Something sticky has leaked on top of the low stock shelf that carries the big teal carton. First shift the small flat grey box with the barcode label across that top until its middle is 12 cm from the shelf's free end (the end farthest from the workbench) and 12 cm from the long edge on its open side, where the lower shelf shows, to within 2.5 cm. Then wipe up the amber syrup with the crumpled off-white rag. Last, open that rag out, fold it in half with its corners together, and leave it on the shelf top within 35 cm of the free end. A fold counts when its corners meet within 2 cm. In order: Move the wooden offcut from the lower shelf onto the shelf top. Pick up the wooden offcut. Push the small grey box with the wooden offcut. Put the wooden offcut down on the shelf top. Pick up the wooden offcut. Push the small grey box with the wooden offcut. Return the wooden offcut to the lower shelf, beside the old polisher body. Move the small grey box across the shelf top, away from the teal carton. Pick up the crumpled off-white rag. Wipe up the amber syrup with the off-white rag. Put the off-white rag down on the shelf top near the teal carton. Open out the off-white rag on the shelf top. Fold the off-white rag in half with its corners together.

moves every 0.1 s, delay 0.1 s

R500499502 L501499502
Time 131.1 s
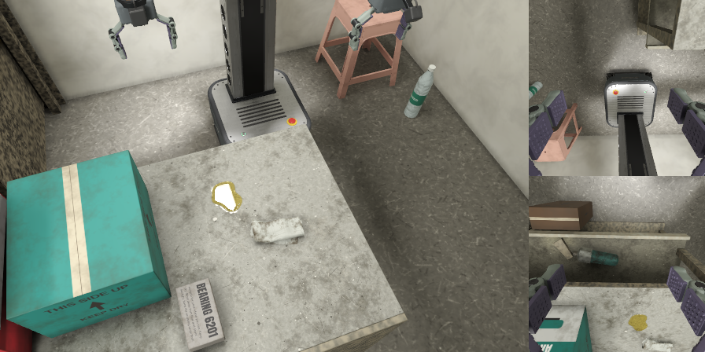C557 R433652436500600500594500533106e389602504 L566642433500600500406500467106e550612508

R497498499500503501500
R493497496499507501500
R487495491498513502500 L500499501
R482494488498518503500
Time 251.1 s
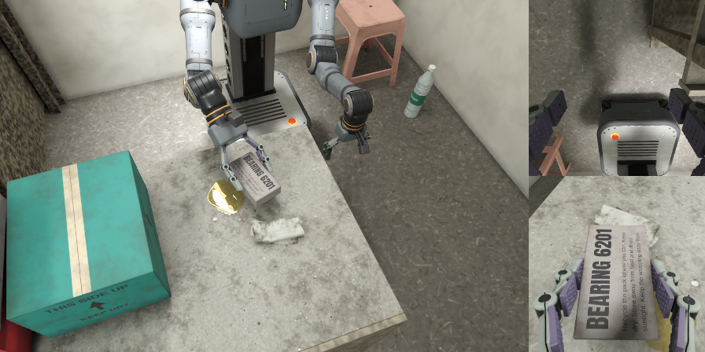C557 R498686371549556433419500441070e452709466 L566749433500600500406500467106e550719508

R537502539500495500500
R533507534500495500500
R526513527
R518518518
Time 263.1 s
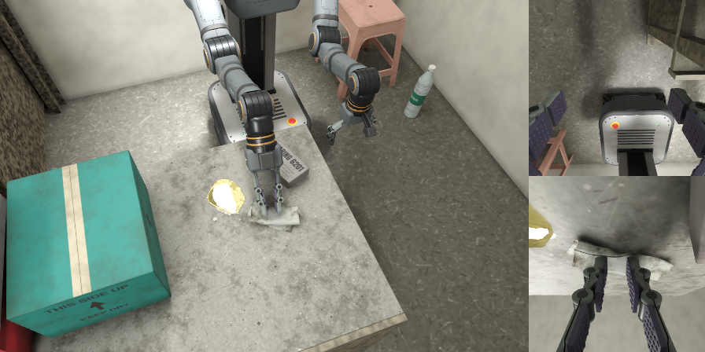C557 R507696356514577438597500522021e472677464 L566730433500600500406500467106e550700508

R503501507500516500500
R504500507500516500500
R504500507500516500500
R504500506499516500500
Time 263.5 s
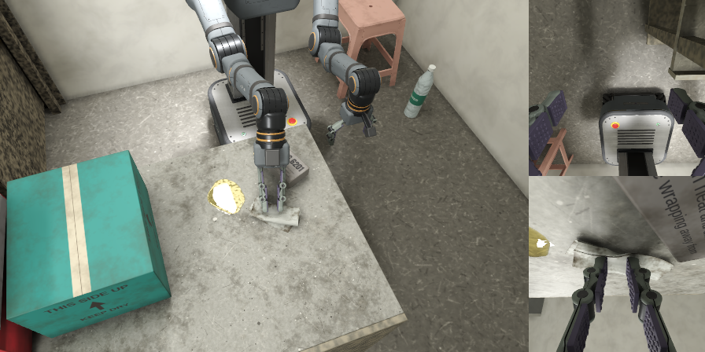C557 R508696357502577436600500504021e476677466 L566730433500600500406500467106e550700508

R503500506499516500500
R503500507499516500500
R503500507500516500500
R503500506500515500500
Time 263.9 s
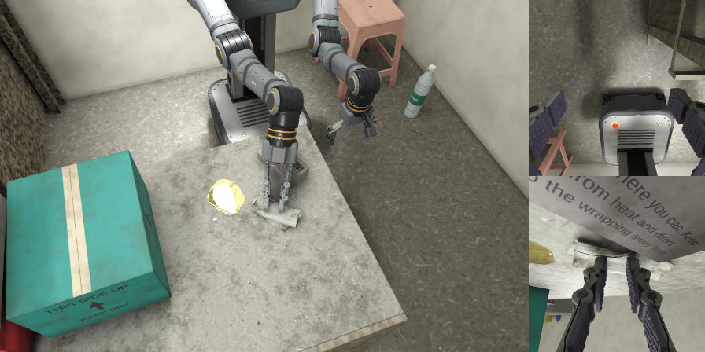C557 R509696359490576436599500485021e481675467 L566730433500600500406500467106e550700508

R503500505500513500500
R502500505500510500500
R501500504500507500500
hold
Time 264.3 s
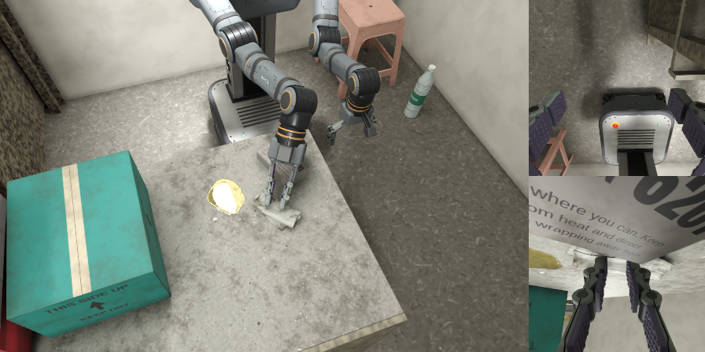C557 R510696360480576438595500470021e484669467 L566730433500600500406500467106e550700508

hold
hold
hold
hold
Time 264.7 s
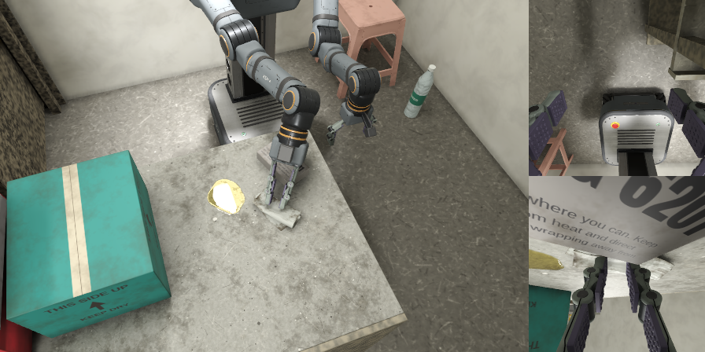C557 R510696360479576438595500468021e485667467 L566730433500600500406500467106e550700508

hold
hold
hold
R499494503500499500500
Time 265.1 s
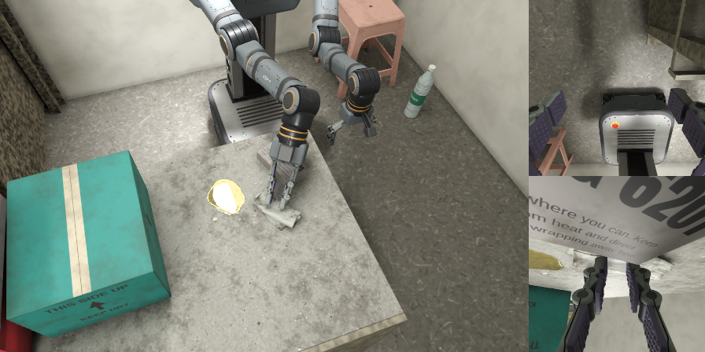C557 R510696360479576438595500468021e485667467 L566730433500600500406500467106e550700508

R499489503500497499503
R499484503501493499503
R499484503501489499504
R499487503501484500500
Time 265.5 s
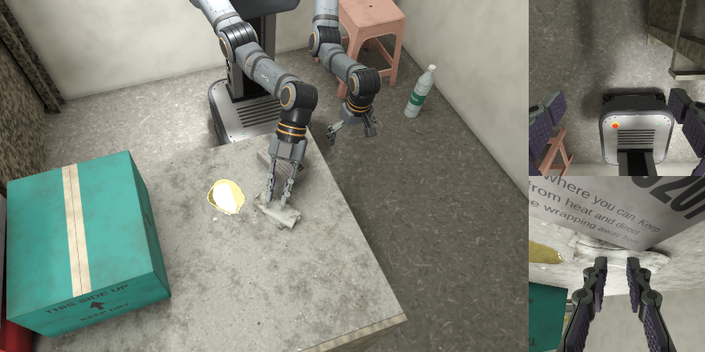C557 R510693361483576438596500473025e484669467 L566730433500600500406500467106e550700508

R499492502501481500503
R499495501501479500500
R499496501502479500500
R500496502502478500500
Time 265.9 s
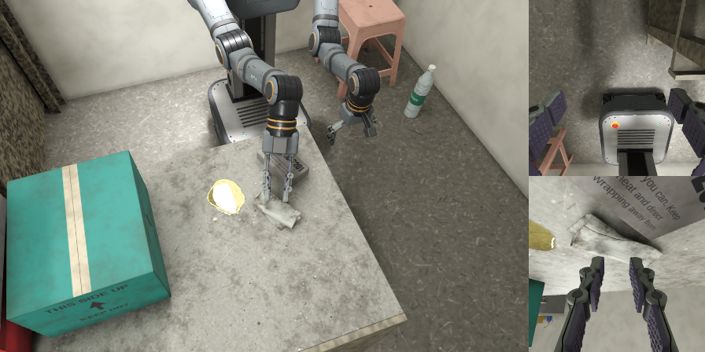C557 R510690361497577436600500496028e481675467 L566730433500600500406500467106e550700508

R500496502501479500505
R500496502501478500500
R500497502501479500503
R500497501501479500500
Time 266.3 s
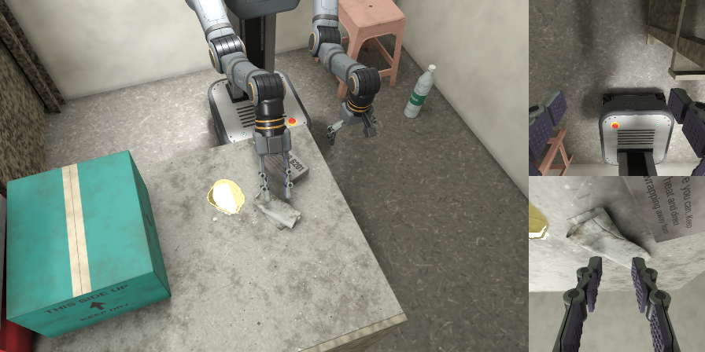C557 R510689361514578439597500522035e476678466 L566730433500600500406500467106e550700508

R501498501501479499503
R501499501500478499500
R501499502500478500500
R500500502500479500500
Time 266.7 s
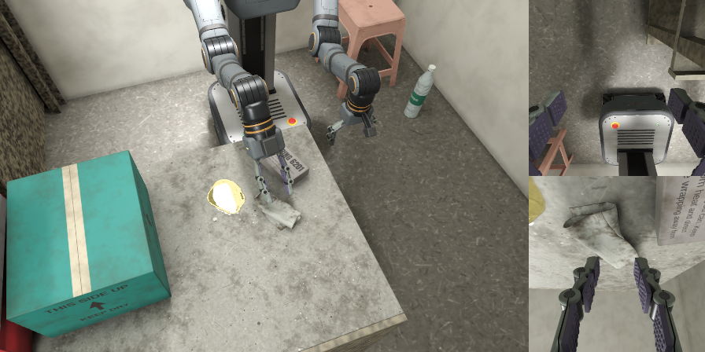C557 R510689361530579446588499547039e471677464 L566730433500600500406500467106e550700508

R501499502500479500505
R500499502500479500500
R501499502500479500500
R500499502500482500500
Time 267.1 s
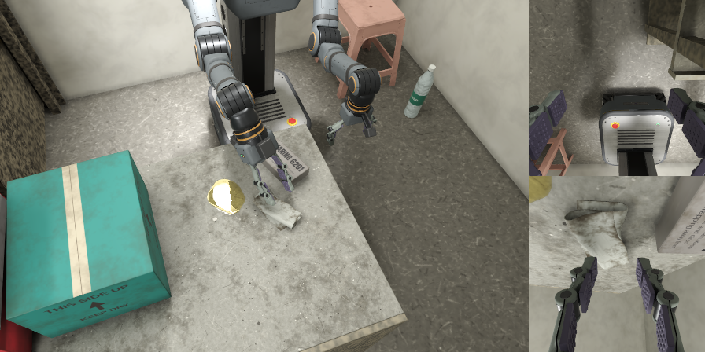C557 R511689361542579455573500569044e467673461 L566730433500600500406500467106e550700508

R501500502500485499500
R500499502500491500500
hold
hold
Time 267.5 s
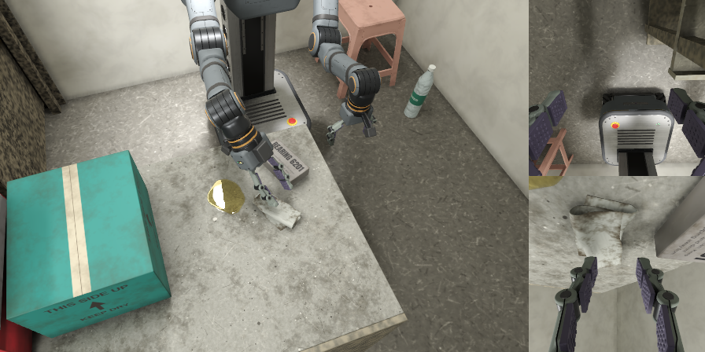C557 R511689361550579463560499580044e465666459 L566730433500600500406500467106e550700508

hold
hold
R496499499500505494460
R491499497502510489460
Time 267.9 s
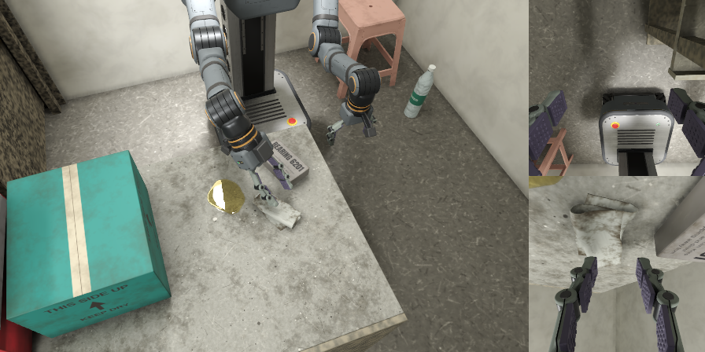C557 R511689361549579463560499580044e465665459 L566730433500600500406500467106e550700508

R488500493505515487460
R490501491509516488463
R493503491510516490500
R495505493510515492500
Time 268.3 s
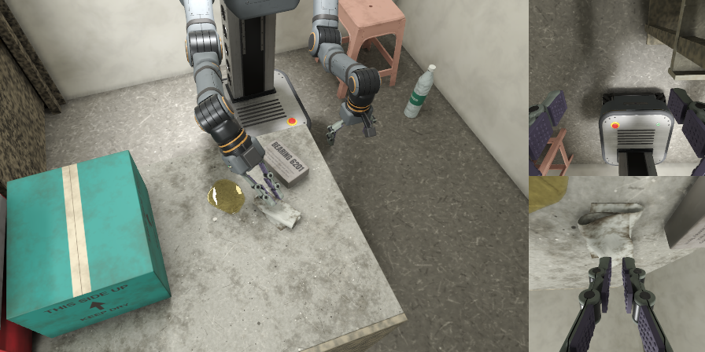C557 R507690358554574460572484568005e462668459 L566730433500600500406500467106e550700508

R496507496507510495500
R497508498
R499509501
R500507503
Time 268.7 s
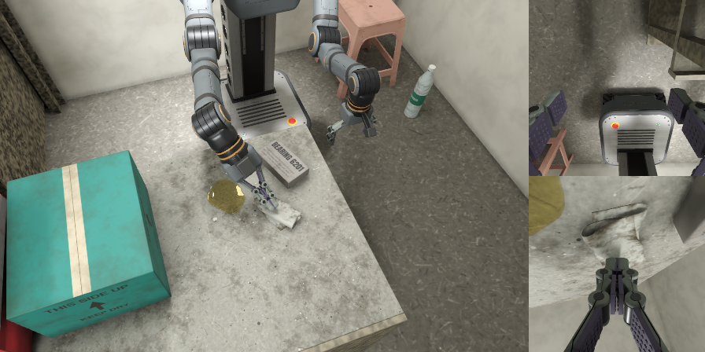C557 R506693356554574460578474558000e461663458 L566730433500600500406500467106e550700508

R503504506
R504501508
R506500510
R506499511
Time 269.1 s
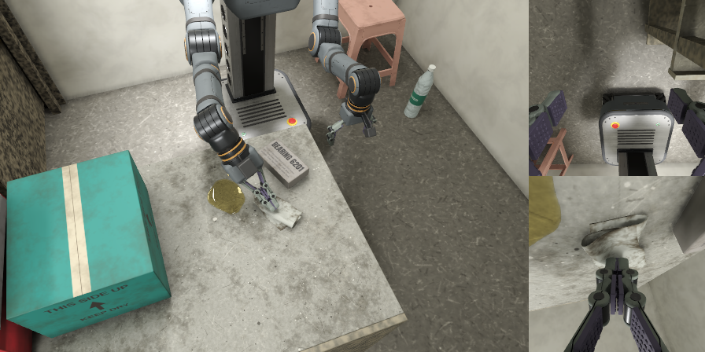C557 R507695357554574460578475558000e461667459 L566730433500600500406500467106e550700508

R507499511
R506499511
R505499508
R504499507
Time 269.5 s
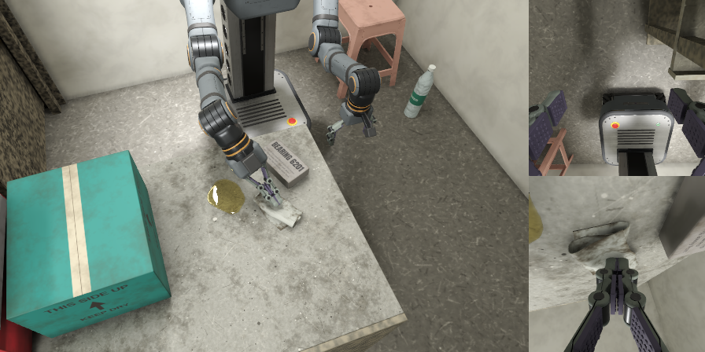C557 R509695360554574460578475558000e462673460 L566730433500600500406500467106e550700508

hold
hold
hold
hold
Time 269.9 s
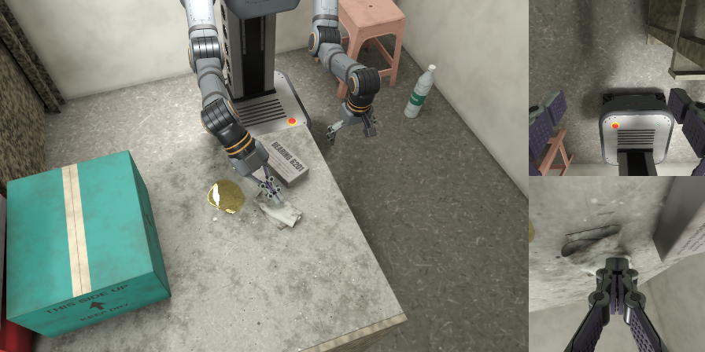C557 R510695361554574460578475558000e462675461 L566730433500600500406500467106e550700508

hold
hold
R500498501
hold
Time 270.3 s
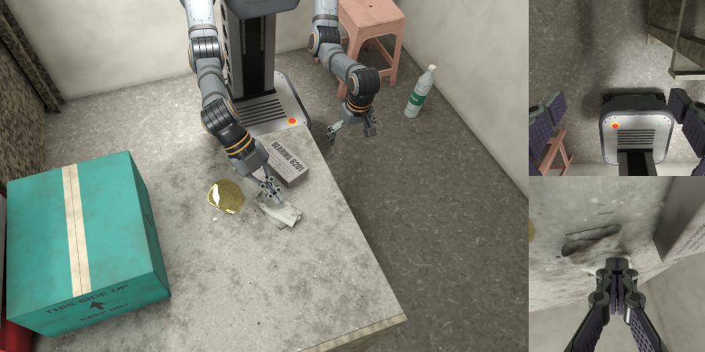C557 R510695361554574460578475558000e462675461 L566730433500600500406500467106e550700508

hold
hold
R500493501
R500488501499500501515
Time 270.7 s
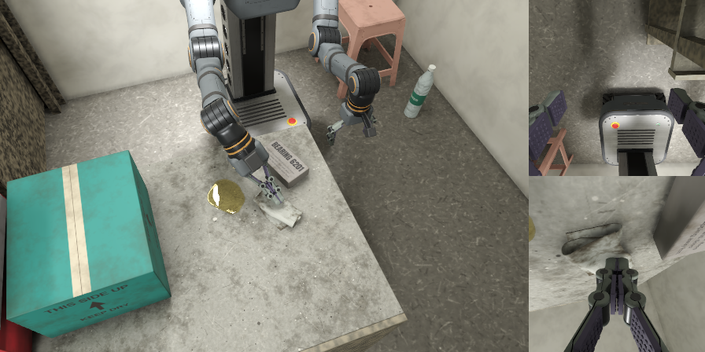C557 R510694361554574460578475558000e462674461 L566730433500600500406500467106e550700508

R501484500497499503500
R502485499495498506532
R504489496492496510500
R505493494491495513526
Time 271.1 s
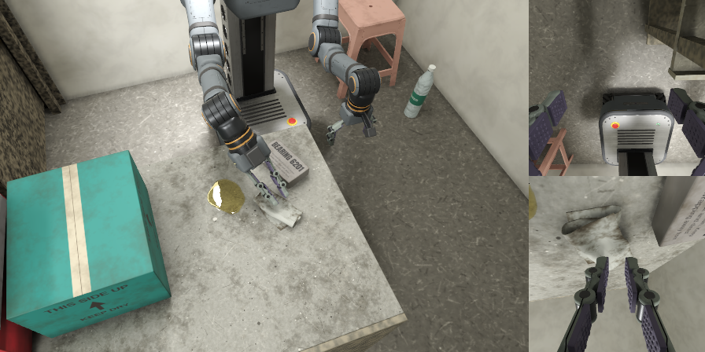C557 R510690360551575458578481560025e463672460 L566730433500600500406500467106e550700508

R505497494490495513500
R504497495492496510500
R502498498495498506500
hold
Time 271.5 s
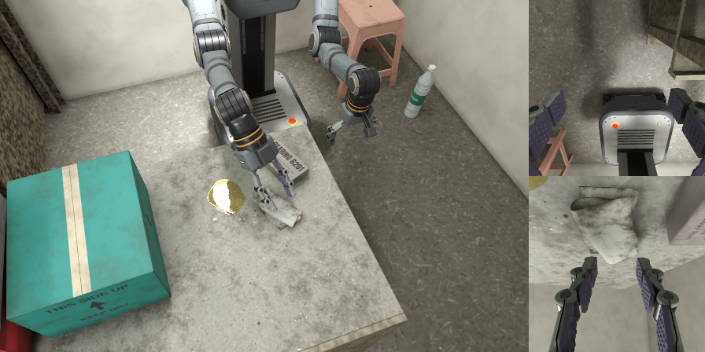C557 R512689357543577453575498566044e467669460 L566730433500600500406500467106e550700508

R500499502499500501500
R500499502
hold
R500498501499500500506
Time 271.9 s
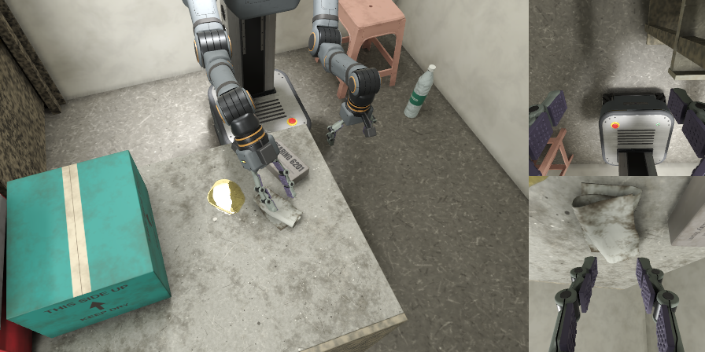C557 R512689357542577452575500566044e467669460 L566730433500600500406500467106e550700508

R499501500498501498500
R498503498497502497500
R497507497496503496500
R497509497497503497500
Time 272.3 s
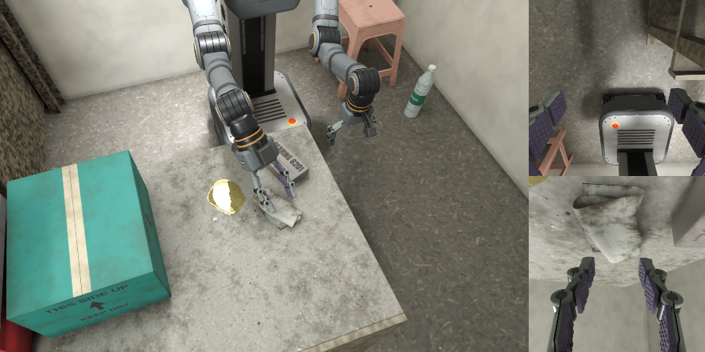C557 R511690356543575449576500565050e467671461 L566730433500600500406500467106e550700508

R499512499
R500512500
R500512502499500500500
R500510502
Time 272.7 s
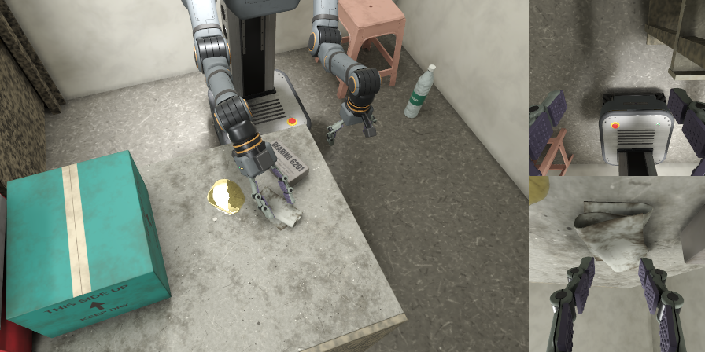C557 R511694355544573447578500563050e466675462 L566730433500600500406500467106e550700508

R500506502
hold
hold
hold
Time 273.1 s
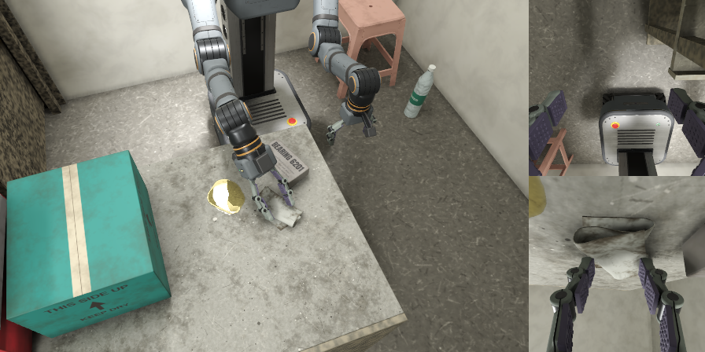C557 R511696356544572446578500563050e466677462 L566730433500600500406500467106e550700508

hold
R500501502
hold
hold
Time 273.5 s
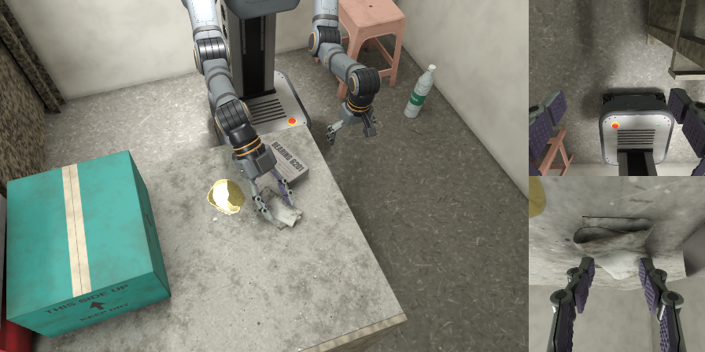C557 R511696356544572446578500563050e466677462 L566730433500600500406500467106e550700508

hold
R500502501
hold
hold
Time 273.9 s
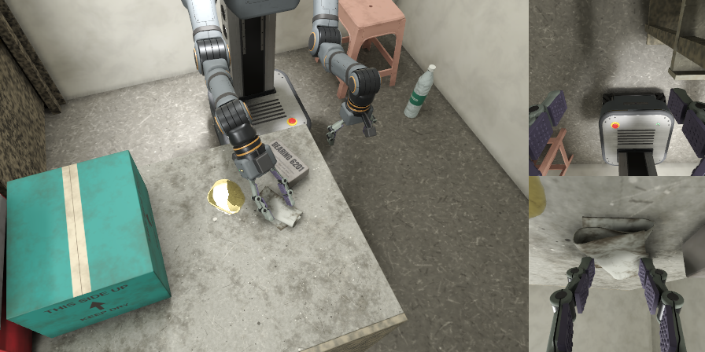C557 R511696356544572446577500563050e466677462 L566730433500600500406500467106e550700508

hold
hold
hold
R500502501501500500505
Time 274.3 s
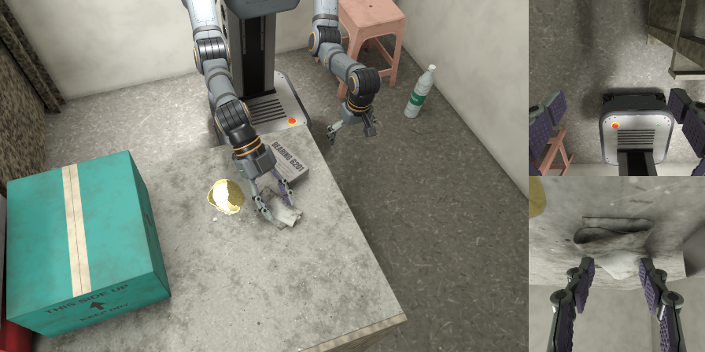C557 R511696356544572446577500563050e466677462 L566730433500600500406500467106e550700508

R500502500
R500503498500500500511
R499503498
R499502498500500500511
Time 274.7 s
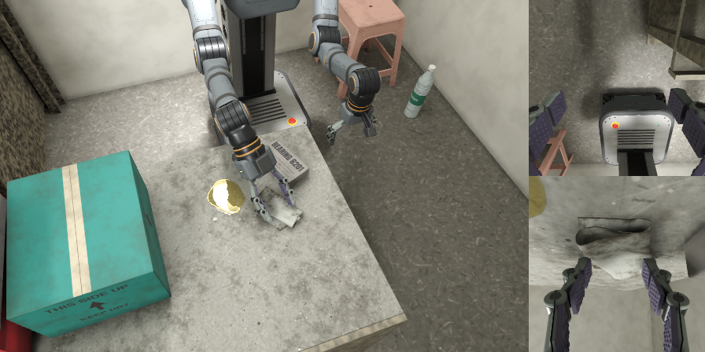C557 R511697355544572446577500563061e466676462 L566730433500600500406500467106e550700508

R499502498
R499502498500500500508
R499502498
R499501498500500500506
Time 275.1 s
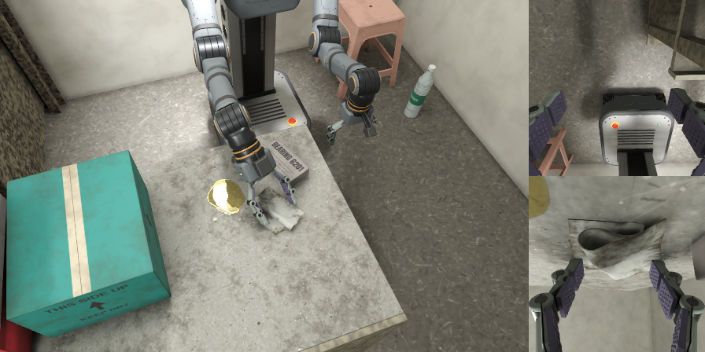C557 R511697354544572446577500563075e466675461 L566730433500600500406500467106e550700508

R499502498
R500501498500500500506
R500502498
R500501498500500500505
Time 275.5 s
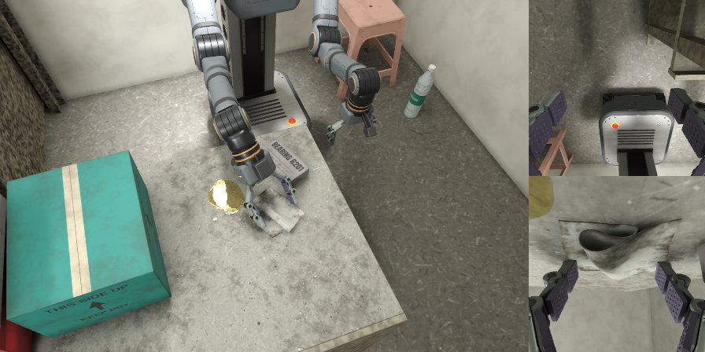C557 R510698352544572446577500563086e466673461 L566730433500600500406500467106e550700508

R500502499
R500501499500500500505
R500501499
R500501499500500500504
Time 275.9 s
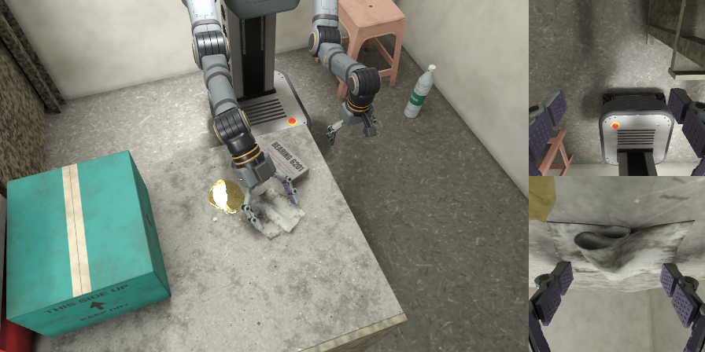C557 R511699351544572446577500564095e466670460 L566730433500600500406500467106e550700508

hold
R499500501
hold
hold
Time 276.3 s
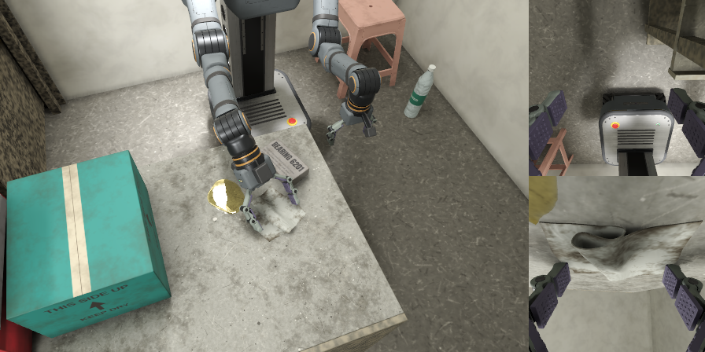C557 R510699351544572446577500564099e466668460 L566730433500600500406500467106e550700508

R500501502
hold
hold
hold
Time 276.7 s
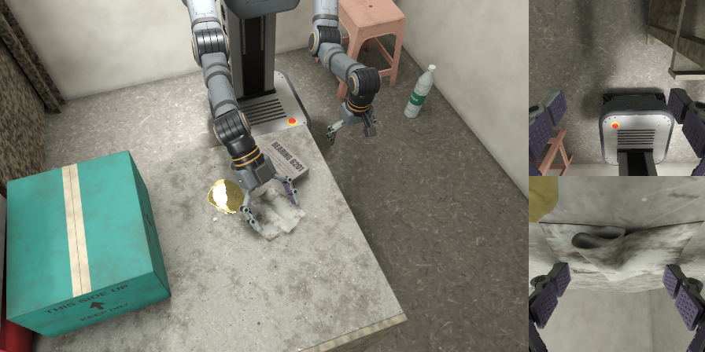C557 R510699351544572446577500564099e466668460 L566730433500600500406500467106e550700508

hold
hold
hold
R500494502
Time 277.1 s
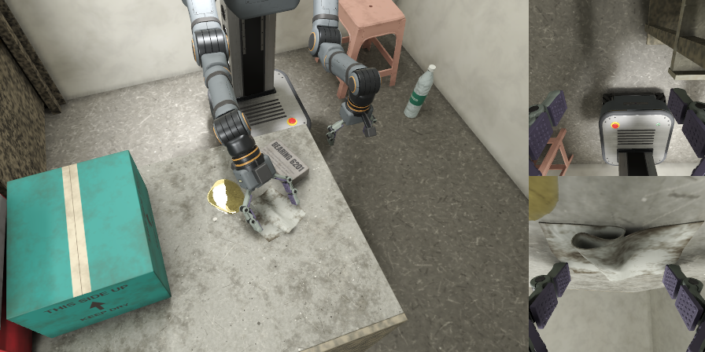C557 R510699351544572446577500564099e466668460 L566730433500600500406500467106e550700508

R500488503500500500492
R500481505500499500500
R501478508501498501466
R501481513502496502500
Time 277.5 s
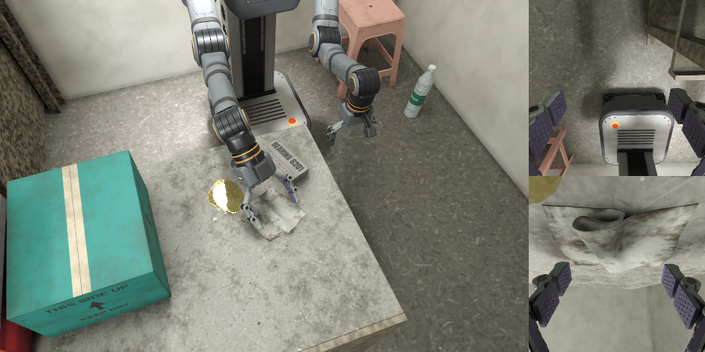C557 R511695351544572447577500564093e466667460 L566730433500600500406500467106e550700508

R503485516504493504460
R503490519505491505462
R504491519505491505461
R503493518504492504500
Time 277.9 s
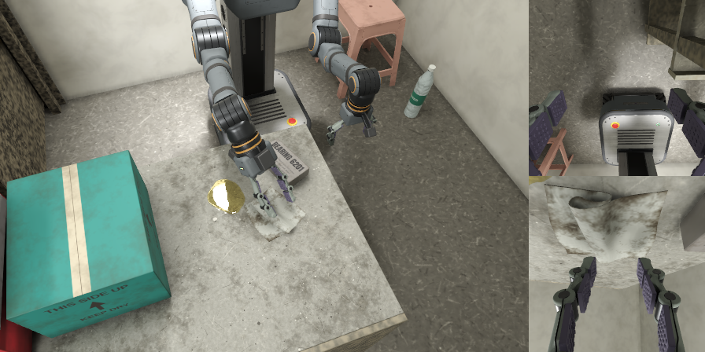C557 R511690356545576454571500570039e466665459 L566730433500600500406500467106e550700508

R503494515503494503500
R502496510502496502500
hold
hold
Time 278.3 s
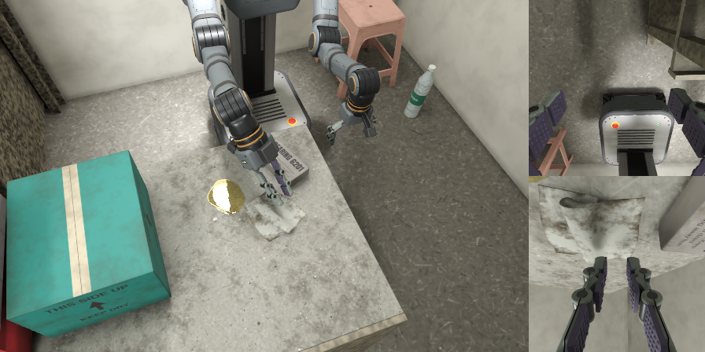C557 R512689360545580460566500575022e467664459 L566730433500600500406500467106e550700508

hold
hold
hold
R501507505
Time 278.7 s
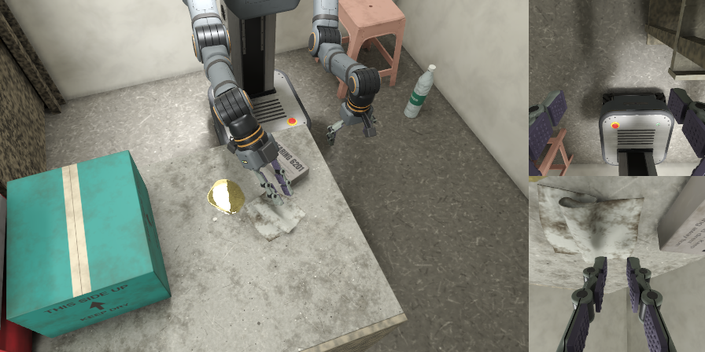C557 R512689360545580460566500575022e467664459 L566730433500600500406500467106e550700508

R503514506501501500500
R503520506
R502517504
R500511503
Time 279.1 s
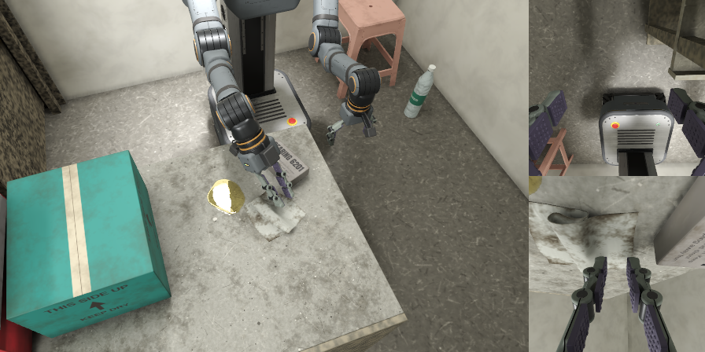C557 R513694361545580460567500575022e467667460 L566730433500600500406500467106e550700508

hold
hold
hold
hold
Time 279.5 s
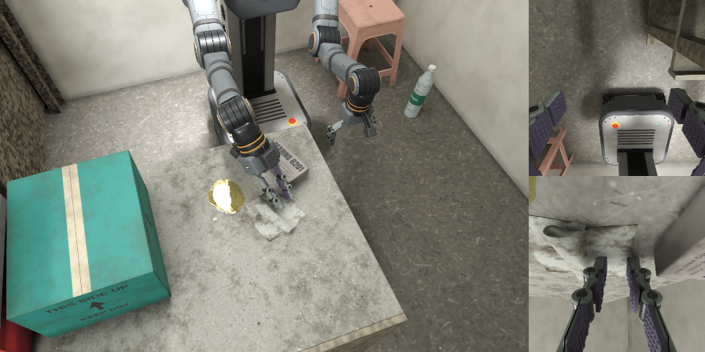C557 R513696361545580460567500575022e467670461 L566730433500600500406500467106e550700508

R499500502499500500500
R499501502
hold
R500502502500500500490
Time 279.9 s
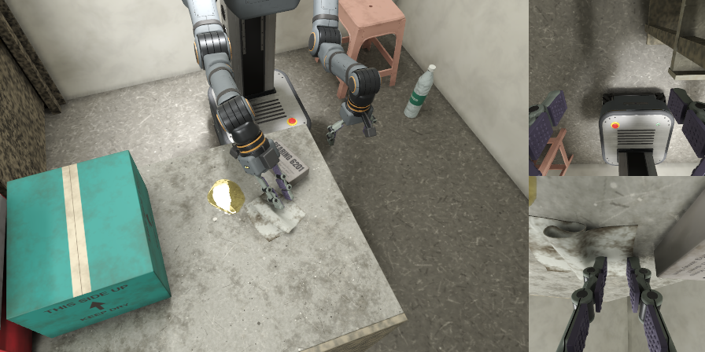C557 R513696361545580460567500575022e467671461 L566730433500600500406500467106e550700508

R500502502500500500490
R500502502500500500490
R500502501500500500491
R500502501500500501494
